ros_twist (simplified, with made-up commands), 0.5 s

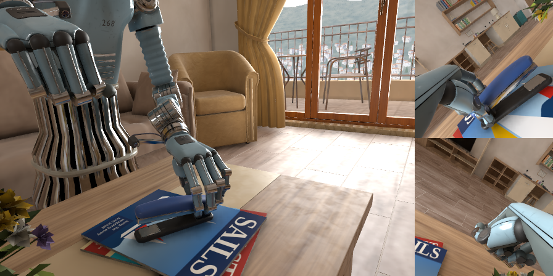R 549 -268 692, 2 14 -99, 100 -9 1, 0, tips 43 103 99, 17 70 62, 5 62 69, -10 58 62, -22 58 57. L 559 -88 478, 21 -11 -97, -87 44 -24, 26, tips 16 -71 127, 26 -113 128, 7 -113 128, -11 -104 123, -28 -108 106. Camera 890 -459 747, -60 75 -27, 79 61 -6

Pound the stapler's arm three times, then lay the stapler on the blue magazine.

right_twist: {linear: {x: 0.000, y: 0.000, z: 0.000}, angular: {x: 0.00, y: 0.00, z: 0.00}}
right_gripper: {position: 0.000}
right_thumb: {thumb_x: 0.000, thumb_y: 0.000, thumb_z: 0.000}
right_index: {index_x: 0.000, index_y: 0.000, index_z: 0.000}
right_middle: {middle_x: 0.000, middle_y: 0.000, middle_z: 0.000}
right_ring: {ring_x: 0.000, ring_y: 0.000, ring_z: 0.000}
right_little: {little_x: 0.000, little_y: 0.000, little_z: 0.000}
left_twist: {linear: {x: 0.000, y: 0.000, z: 0.000}, angular: {x: 0.00, y: 0.00, z: 0.00}}
left_gripper: {position: 0.044}
left_thumb: {thumb_x: -0.001, thumb_y: 0.029, thumb_z: 0.003}
left_index: {index_x: 0.001, index_y: -0.026, index_z: 0.000}
left_middle: {middle_x: 0.000, middle_y: -0.023, middle_z: 0.001}
left_ring: {ring_x: 0.000, ring_y: -0.036, ring_z: -0.001}
left_little: {little_x: 0.000, little_y: -0.025, little_z: 0.000}
